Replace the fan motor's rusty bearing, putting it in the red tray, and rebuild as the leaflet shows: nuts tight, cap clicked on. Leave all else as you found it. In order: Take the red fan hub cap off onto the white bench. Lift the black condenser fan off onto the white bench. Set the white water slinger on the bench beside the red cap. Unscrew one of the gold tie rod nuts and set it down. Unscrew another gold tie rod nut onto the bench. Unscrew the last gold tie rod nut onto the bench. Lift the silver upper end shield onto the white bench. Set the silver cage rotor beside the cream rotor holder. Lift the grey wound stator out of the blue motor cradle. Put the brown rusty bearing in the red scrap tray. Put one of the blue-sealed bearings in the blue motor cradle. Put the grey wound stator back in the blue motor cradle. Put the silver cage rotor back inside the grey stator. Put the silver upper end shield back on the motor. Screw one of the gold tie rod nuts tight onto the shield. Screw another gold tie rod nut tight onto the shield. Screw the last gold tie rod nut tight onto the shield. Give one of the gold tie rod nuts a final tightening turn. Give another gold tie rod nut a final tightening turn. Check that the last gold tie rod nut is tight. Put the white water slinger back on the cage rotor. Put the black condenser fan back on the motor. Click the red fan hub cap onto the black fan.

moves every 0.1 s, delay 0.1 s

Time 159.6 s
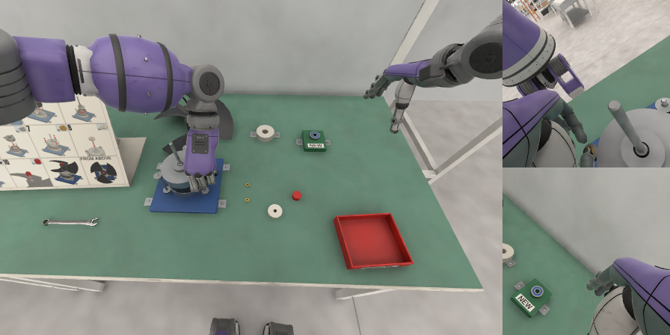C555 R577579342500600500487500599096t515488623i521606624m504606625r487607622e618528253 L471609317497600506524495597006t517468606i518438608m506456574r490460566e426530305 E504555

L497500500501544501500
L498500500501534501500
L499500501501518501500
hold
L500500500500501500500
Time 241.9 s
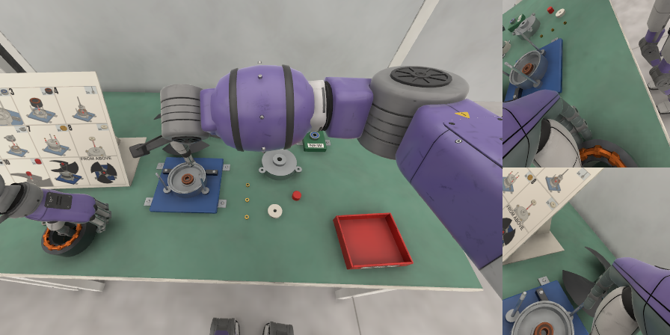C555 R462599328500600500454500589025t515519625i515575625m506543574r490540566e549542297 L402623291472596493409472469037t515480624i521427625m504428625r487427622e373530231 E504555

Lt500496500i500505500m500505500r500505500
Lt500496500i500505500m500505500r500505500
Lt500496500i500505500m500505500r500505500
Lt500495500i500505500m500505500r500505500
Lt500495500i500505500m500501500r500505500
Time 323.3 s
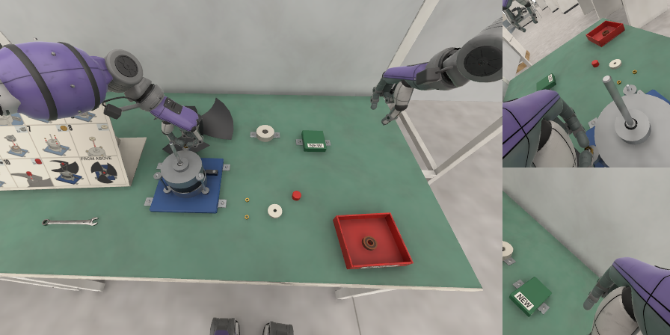C555 R578581343500600500487500599022t515521624i515573626m507543574r490540566e618536253 L459608342494600497405495531000t517465607i519445608m507456565r490458557e406537294 E504555

L501501498500548501500
L501501498499549501500
L500501498500549501500e537497520
L500501498500549501500
L499501498500549501500t501496498e528493512
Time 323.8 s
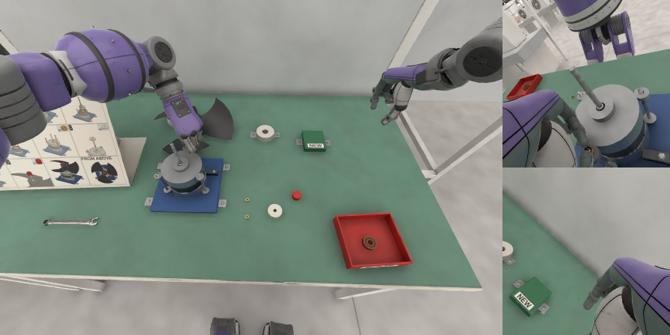C555 R578581343500600500487500599022t515521624i515573626m507543574r490540566e618536253 L459608341494600502454495589000t517465607i519445608m507456565r490458557e424537303 E504555

L499501498500549501500
L499501498500548502500
L498500499500543502500
L498500499500536501500e506492502
L499500500500523501500
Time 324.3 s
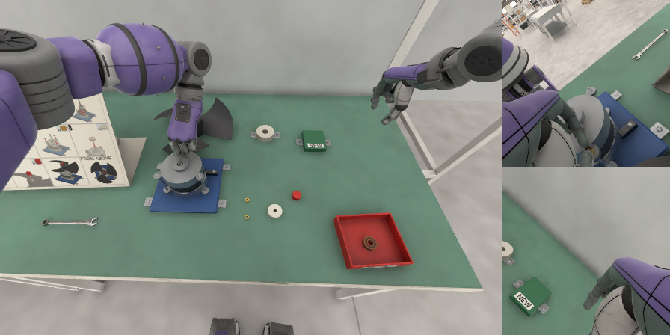C555 R578581343500600500487500599022t515521624i515573626m507543574r490540566e618536253 L458608340498600506539495592000t517466607i519446608m507456565r490458557e431534306 E504555

L499500500500510501500
hold
hold
Lt501496499i500504498
Lt501498499i500502499
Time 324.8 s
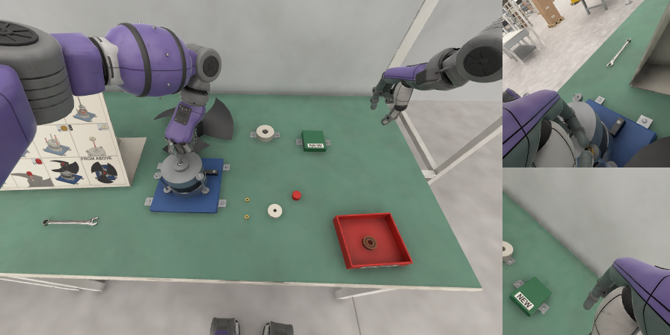C555 R578581343500600500487500599022t515521624i515573626m507543574r490540566e618536253 L458609340497600507547495588000t517466607i519446608m507456565r490458557e432533306 E504555

L500501500500499500500t500501500i501500500
L500501500500496500500i500499500
L500501501500478500500t500502500i500498500
L501501502500459500500t500503500i499497500
L501501502500448500500t500503500i499494500m500500502r500501502e488507496
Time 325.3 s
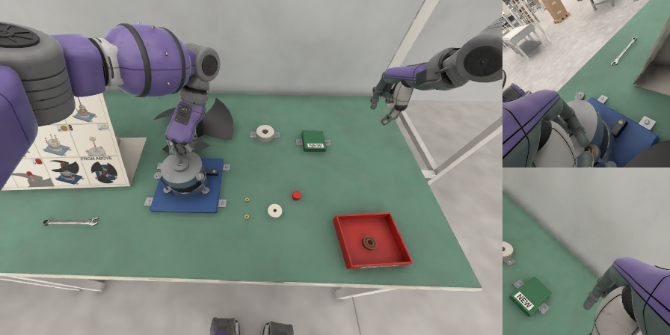C555 R578581343500600500487500599022t515521624i515573626m507543574r490540566e618536253 L458609341495600506518495598003t517468607i519444608m507456565r490458557e431536306 E504555

L501500502500448499500t500501500m500501505r500501505
L500499502501447499500t500499500m500500506r500501505
L500499502501448500500m500500506r500501505e468500486
L500500502500447500500i500499500m500500504r500501504
L500500502500446499500
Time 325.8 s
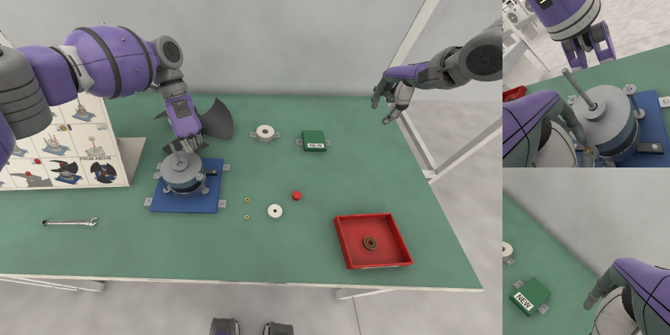C555 R578581343500600500487500599022t515521624i515573626m507543574r490540566e618536253 L459609341492600501438494578006t517468607i518439608m507456572r490460564e418537300 E504555

L499501502500447499500m500500501e458496475
L498500502501447499500m500500501r500500501
L498499501501446499500
L498499500501447499500e467487472
L499499500501453499500
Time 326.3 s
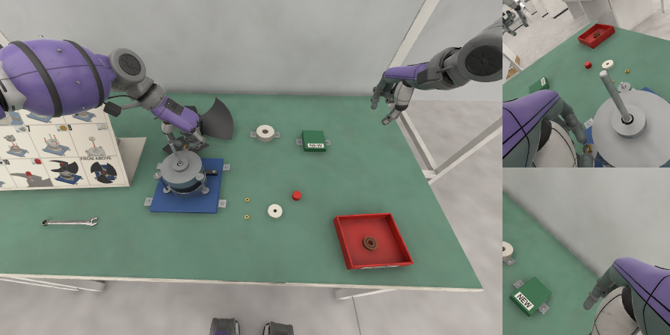C555 R578581343500600500487500599022t515521624i515573626m507543574r490540566e618536253 L458609342494600494400494493006t517468607i518438608m507457574r490460566e398533287 E504555

L499499500501459499500e485479486
L499500500501463500500
L499499500501467500500e496477497
L500500498500471499500
L500500498500473499500
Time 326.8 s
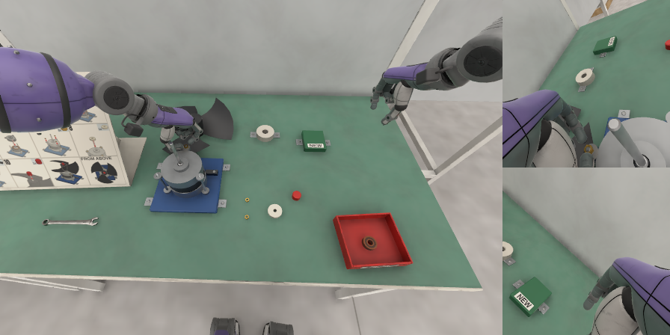C555 R578581343500600500487500599022t515521624i515573626m507543574r490540566e618536253 L457609342499600493427494431006t517468607i518438608m507457574r490460566e393523284 E504555

L499500499500471500500
L499500500500466500500
L499500500500461500500
L499499500501456500500e506511506
L499500500501452500500
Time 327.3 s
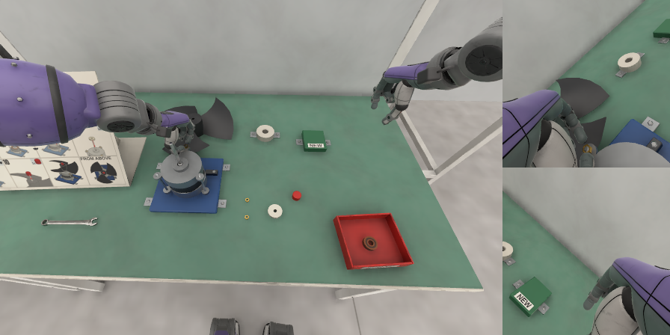C555 R578581343500600500487500599022t515521624i515573626m507543574r490540566e618536253 L457609341504600493487494401006t517468607i518438608m507457574r490460566e393527283 E504555

L500500499501447500500e521509521
L500501498500446500500
L500500498500447501500e531509527
L500501497499447501500
L501501497499446501500
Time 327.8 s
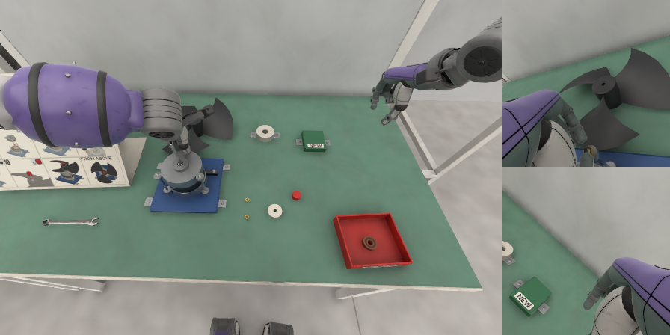C555 R578581343500600500487500599022t515521624i515573626m507543574r490540566e618536253 L457609341508600500566495425006t517468607i518438608m507457574r490460566e407533295 E504555

L502500498499446500500e534512520
L502501498499451500500
L502500498499461501500
L501501498499475501500
L501500499499489500500
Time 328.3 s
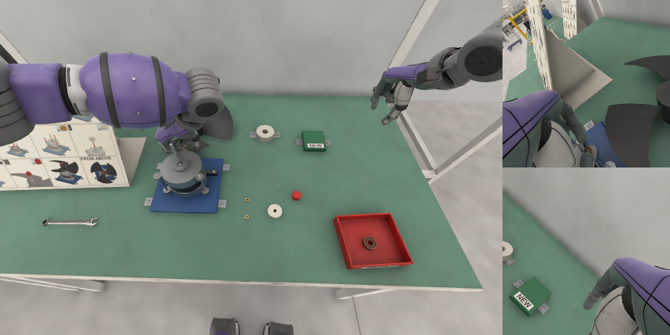C555 R578581343500600500487500599022t515521624i515573626m507543574r490540566e618536253 L457608340505600506600495499006t517468607i518438608m507457574r490460566e420539301 E504555

hold
L500500500500500500500
hold
Lt500495500i500505500
hold
Lt500498500i500505500
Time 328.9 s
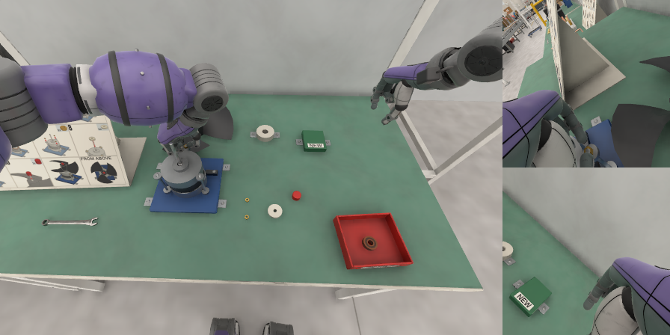C555 R578581343500600500487500599022t515521624i515573626m507543574r490540566e618536253 L457609340505600506600495504003t517466607i518440608m507457574r490460566e420539301 E504555

L500500500500501500500t501502499i501505500
Li501505500
Lt500502500i500505500
L500500500500505500500t500498499i500501498
L500500501500513500500t500496498i500502497m500500498r500499498
